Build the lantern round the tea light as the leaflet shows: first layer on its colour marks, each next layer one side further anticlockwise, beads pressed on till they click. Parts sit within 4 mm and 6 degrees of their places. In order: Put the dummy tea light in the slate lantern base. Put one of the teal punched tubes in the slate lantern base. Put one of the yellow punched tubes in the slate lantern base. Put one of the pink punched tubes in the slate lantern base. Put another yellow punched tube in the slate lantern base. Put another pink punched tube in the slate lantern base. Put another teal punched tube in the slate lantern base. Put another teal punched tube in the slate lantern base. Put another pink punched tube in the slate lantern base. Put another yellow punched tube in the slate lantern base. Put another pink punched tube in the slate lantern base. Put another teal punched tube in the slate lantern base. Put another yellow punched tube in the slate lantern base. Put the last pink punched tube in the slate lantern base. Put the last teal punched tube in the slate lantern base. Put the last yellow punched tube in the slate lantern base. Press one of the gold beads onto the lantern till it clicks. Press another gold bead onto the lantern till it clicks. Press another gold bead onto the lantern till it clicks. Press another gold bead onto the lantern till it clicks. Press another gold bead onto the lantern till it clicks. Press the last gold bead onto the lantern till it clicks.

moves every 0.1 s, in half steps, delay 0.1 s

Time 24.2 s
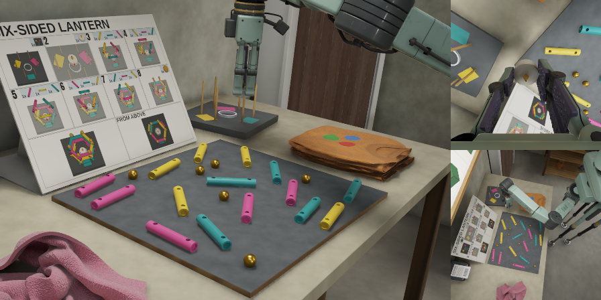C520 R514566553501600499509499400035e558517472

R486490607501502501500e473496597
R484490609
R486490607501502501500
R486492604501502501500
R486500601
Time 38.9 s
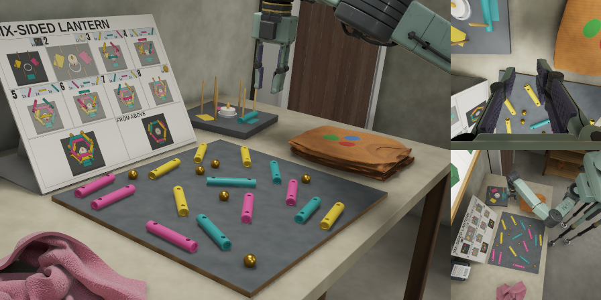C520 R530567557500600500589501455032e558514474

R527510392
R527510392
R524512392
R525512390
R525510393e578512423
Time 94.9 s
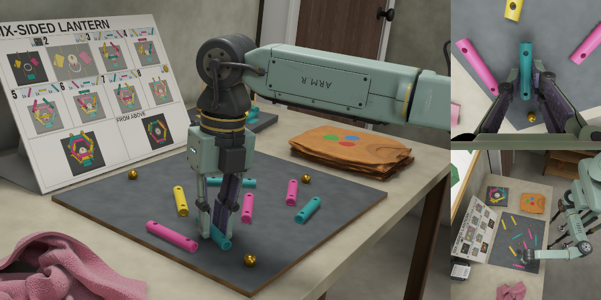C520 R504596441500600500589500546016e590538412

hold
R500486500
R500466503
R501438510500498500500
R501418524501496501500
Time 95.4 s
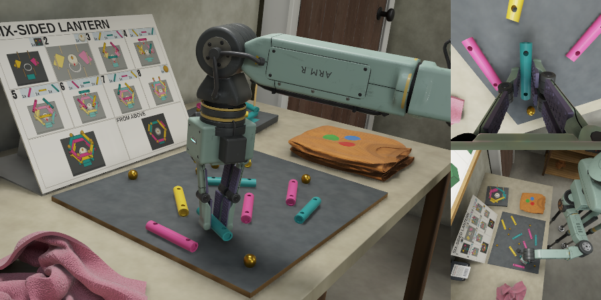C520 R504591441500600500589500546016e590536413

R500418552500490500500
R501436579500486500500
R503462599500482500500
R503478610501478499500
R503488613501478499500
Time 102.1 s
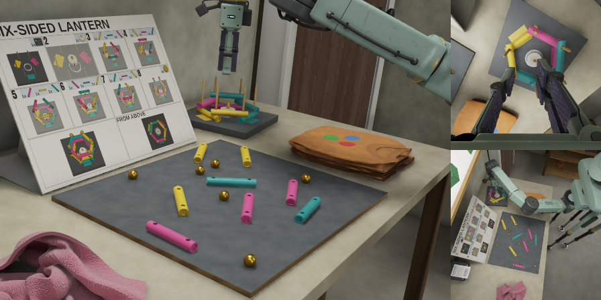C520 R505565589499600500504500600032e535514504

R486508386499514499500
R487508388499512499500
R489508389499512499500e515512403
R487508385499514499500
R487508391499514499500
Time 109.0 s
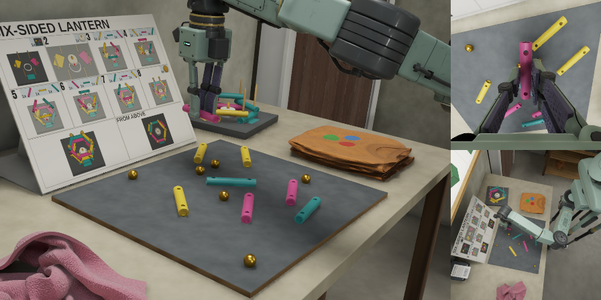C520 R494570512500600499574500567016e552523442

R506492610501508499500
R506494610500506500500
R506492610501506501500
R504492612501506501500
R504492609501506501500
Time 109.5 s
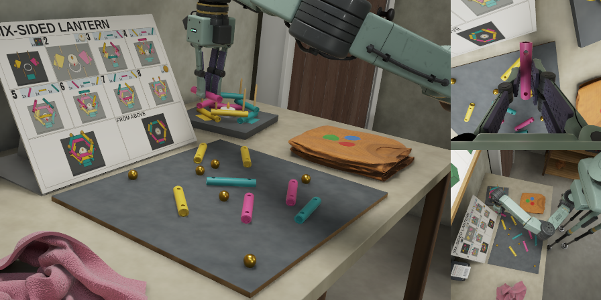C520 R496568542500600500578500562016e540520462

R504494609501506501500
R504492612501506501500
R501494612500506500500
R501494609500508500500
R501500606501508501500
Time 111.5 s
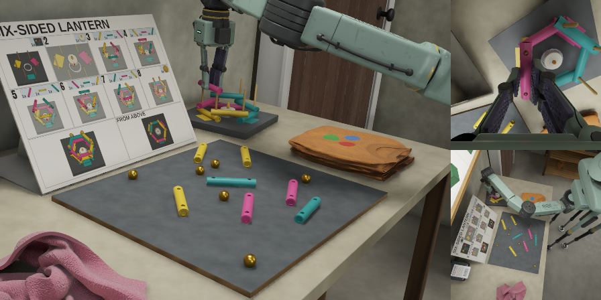C520 R497576590500600500584500555016e531524507

R500538500
R500538500
R501528499
R500516500
hold
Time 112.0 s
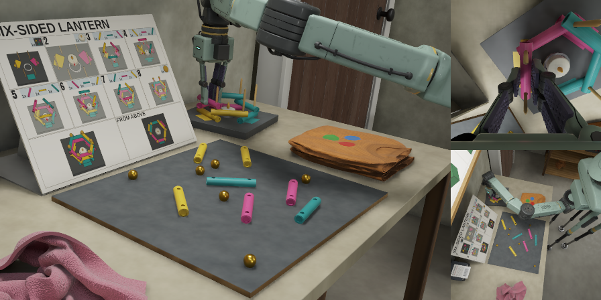C520 R497585590500600500584500555016e530529506

hold
hold
R500500500500500500510
R500500500500500500509
hold
hold
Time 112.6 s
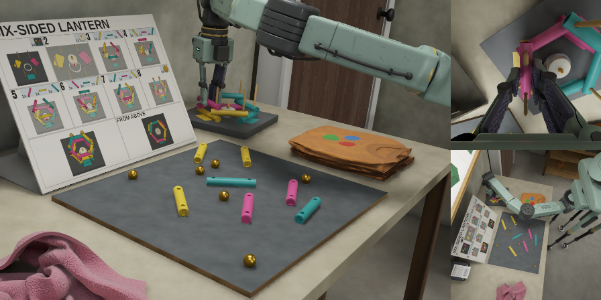C520 R497585590500600500584500555021e530529506

R500492500
R500478500
R500454500
R500430500
R503422492500502500507
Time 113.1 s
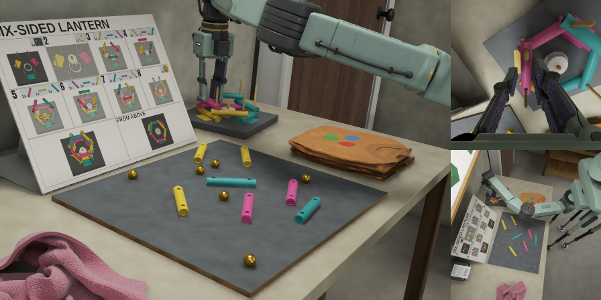C520 R497581590500600500584500555025e530527506

R508434479500504500500
R515456455499510499500
R525480424499518499500
R532498403500524500500e501502394
R532510398500526500500
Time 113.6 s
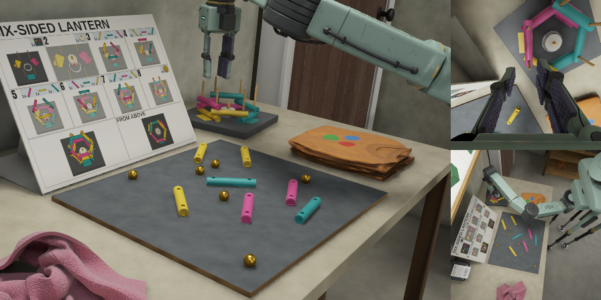C520 R500566580500600500588500548032e532519497

R534518396499526499500
R535520398499524499500
R535520398499524499500
R534520396500526497500
R534524396500526497500
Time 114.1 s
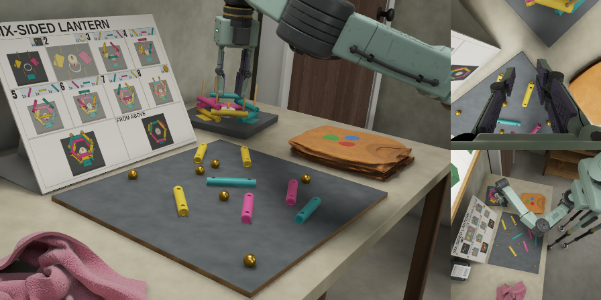C520 R509570553499600500596501527032e537522467

R534530399499524499500
R531546413499522499500
R523562434499518499500
R512566458499510499500
R506552480499504499500
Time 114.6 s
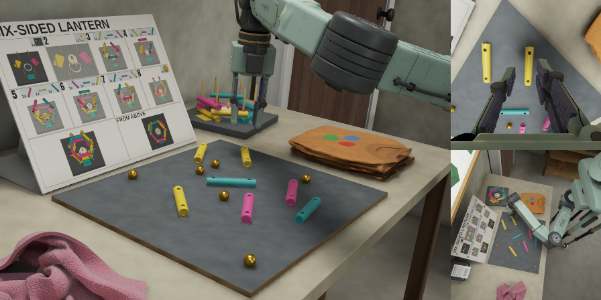C520 R517581529499600500600501506032e547530444

R503532494
hold
hold
hold
R501518499
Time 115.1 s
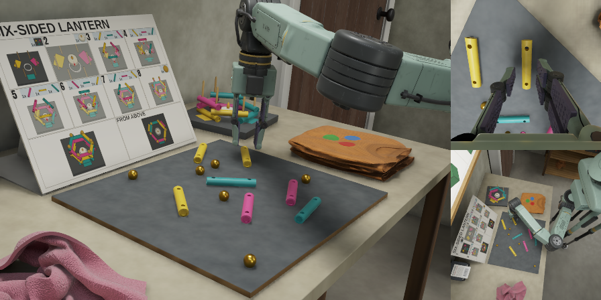C520 R518588526500600500600500504032e548534442

R503534497500500500491
R501538499
R501530501
R501518501
hold
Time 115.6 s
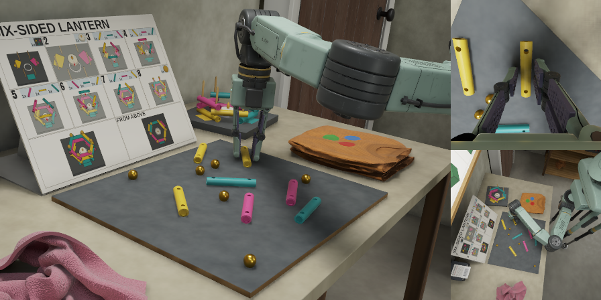C520 R519595526500600500600500504023e548537441

hold
R500500500500500500490
hold
hold
hold
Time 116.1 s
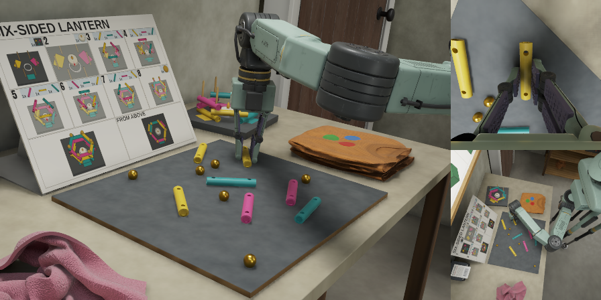C520 R519596526500600500600500504017e548538441

hold
R500500500500500500496
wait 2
R500486500
R500468500
R500442506
R500424517500504500500
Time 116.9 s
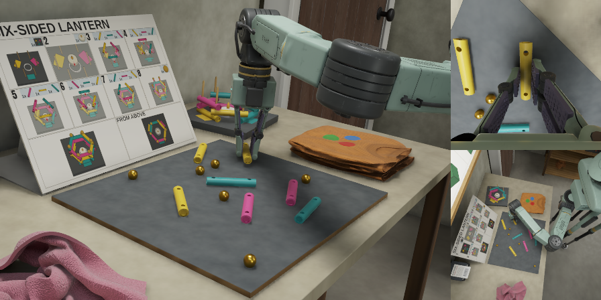C520 R519593526500600500600500504016e548536441

R500418541500510500500
R503426564500514500500
R505446584500518500500
R505464598500522500500
R504476603500524500500
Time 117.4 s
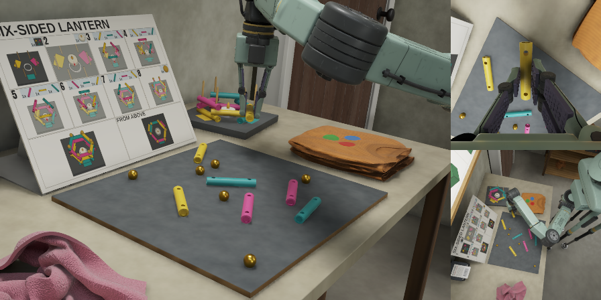C520 R519574539500600500600500495016e543526453

R503482602500524500500
R504484603503522500500e468498594
R504484606503524500500e472502598
R504486603501524501500
R506486602501524501500
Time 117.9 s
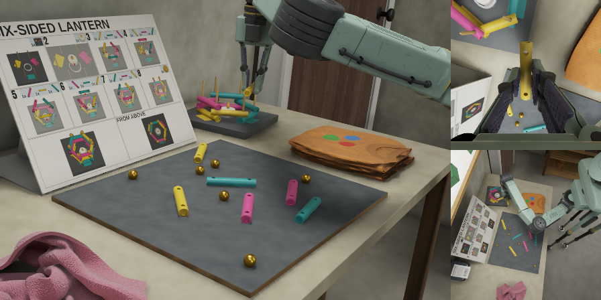C520 R520569567501600500596499473016e533524479

R506492596501522501500
R503502585501518501500
R501514559501512501500
R499520531501506501500
R500514508
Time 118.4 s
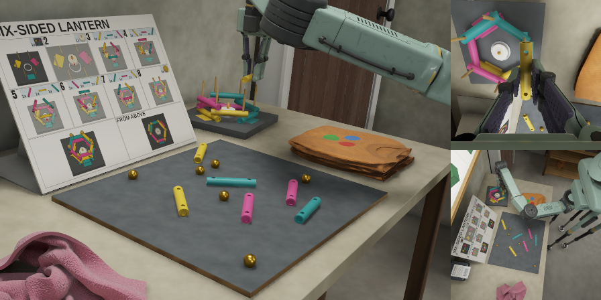C520 R521568590500600499590500456016e531523502

R500504500
R499500499500500500500
hold
R500502500
R500506500
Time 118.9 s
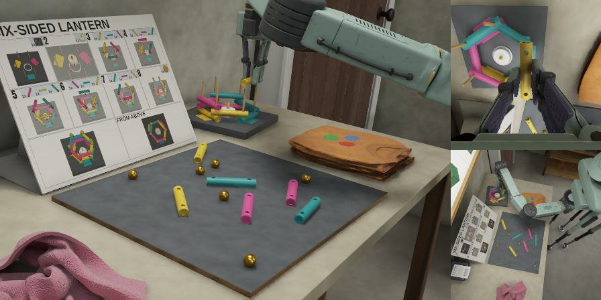C520 R521570591500600500589500455016e531524503

R500510500
R499514499
R499518499
R500524500
R501528501
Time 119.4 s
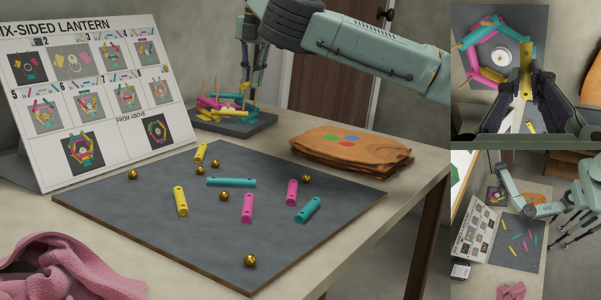C520 R521572591500600500589500455016e530525502

R500532500
R500536500
R500540500
R500538500
R500528500
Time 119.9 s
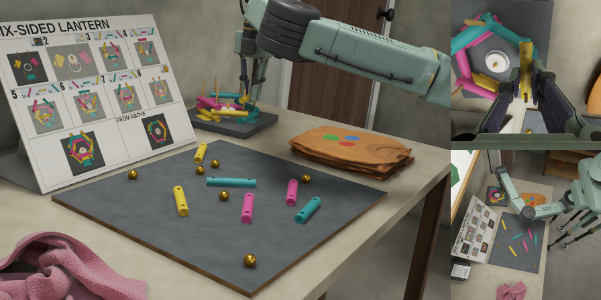C520 R521582591500600500589500455016e529530502

R500516500
hold
hold
R500500500
hold
R500500500500500500510
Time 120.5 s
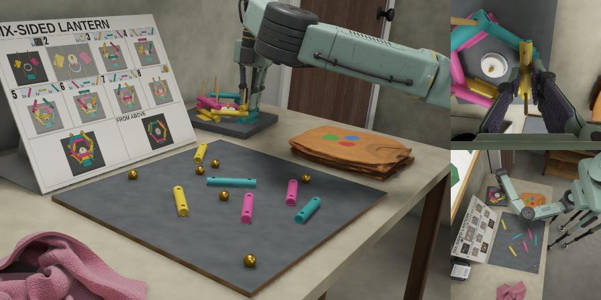C520 R521586591500600500589500455016e529532501

R500500500500500500509
hold
hold
R500498500
R500484500
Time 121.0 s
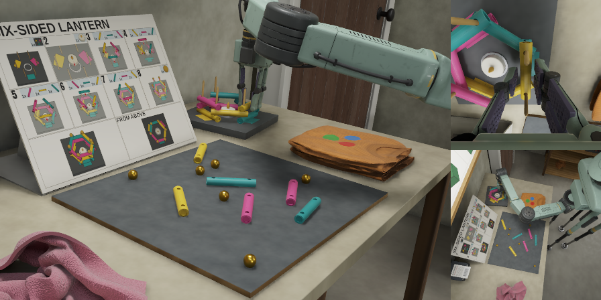C520 R521586591500600500589500455025e529532501

R500468500
R500442500
R500422497500500500507
R500424486
R499440467499498499500
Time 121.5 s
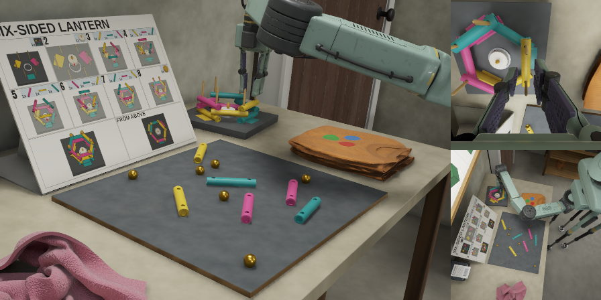C520 R521574591500600500589500455026e530526502

R497464436499494499500
R497482409500492500500
R497498392500492500500
R497506390500492500500
R496510388499490499500
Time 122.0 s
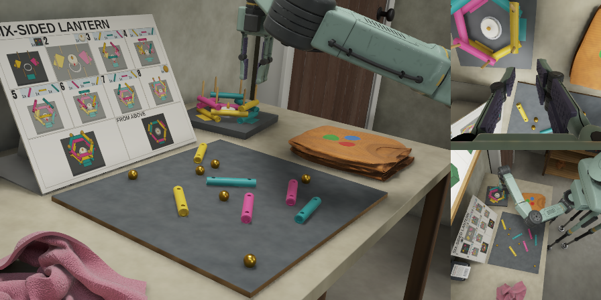C520 R521565573499600500591501460032e532522485

R497512387499490499500
R497512390499490499500
R497510390499490499500e545504399
R497510390499492499500e556490402
R497510390499492499500e562494405
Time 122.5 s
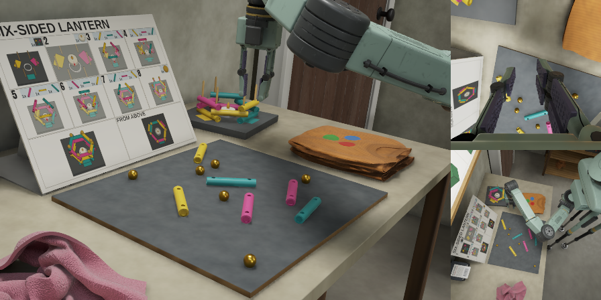C520 R520568543500600500595500468032e541524457

R497512387499490499500
R496512388500490500500
R496510391500492500500
R497510392499492499500e578490431
R497510392499490499500e584484437
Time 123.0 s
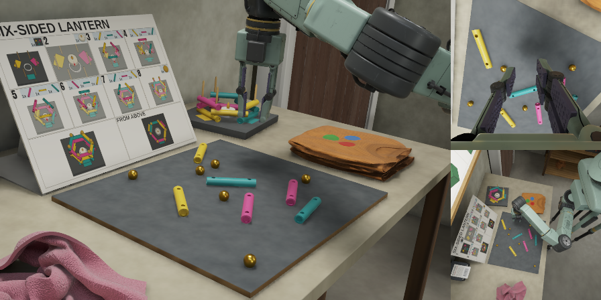C520 R519571513500600501597501476032e558527433

R499510391497490500500e578500445
R497510390499490499500
R496510388500492500500
R496518391500492500500
R497528395497492500500
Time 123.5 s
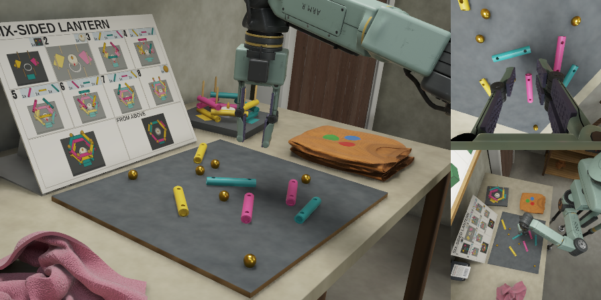C520 R519574484500600501599500484032e579528419

R498546416497492500500
R499560441
R499558470500498500500
R500540492
R500520500
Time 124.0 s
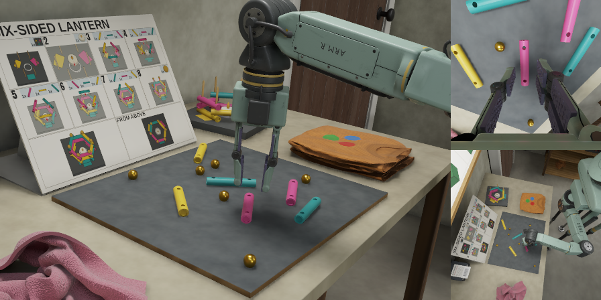C520 R518586465500600501599500489032e591537412

R500506500
hold
R500500500
R500502500
R497516500500498500500
R496532498500496500491
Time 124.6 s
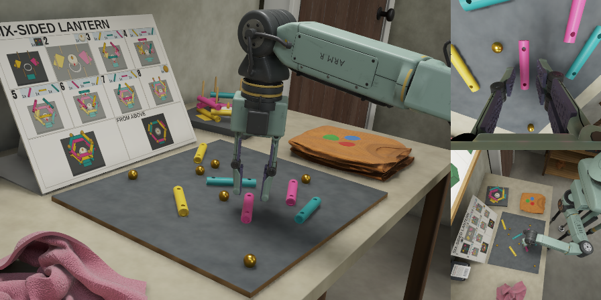C520 R518589465500600500599500489032e591538412

R496536498
R499530499
R500516500
hold
hold
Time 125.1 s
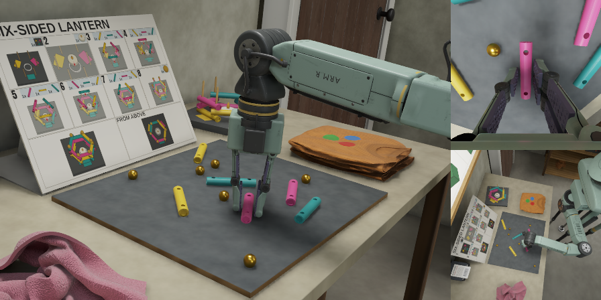C520 R518596464500600500600500491023e591542412

R500500500500500500490
hold
hold
hold
hold
hold
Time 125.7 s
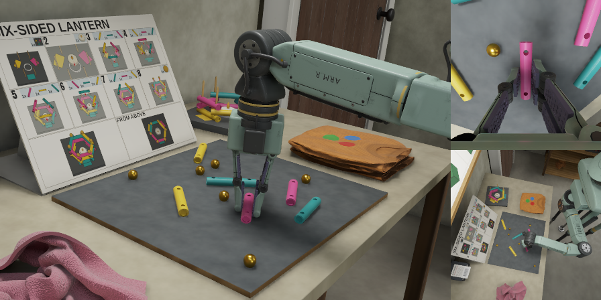C520 R518596464500600500600500491016e591542412

R500486500500500500495
R501466501
R500438508500502500500
R498418521500508500500
R496420548500518500500
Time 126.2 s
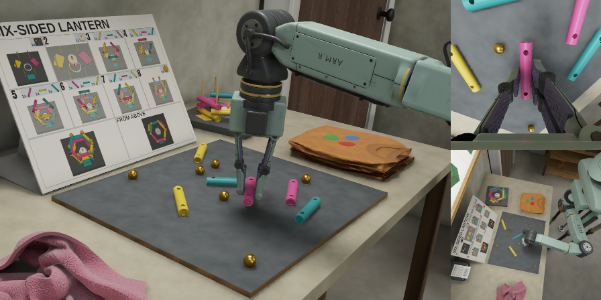C520 R518586466500600500599500490016e591538412

R495434576500526500500e450444531
R492454599499534499500e441436539
R492474607500536500500e432454545
R491486610500538500500
R493490612503538500500
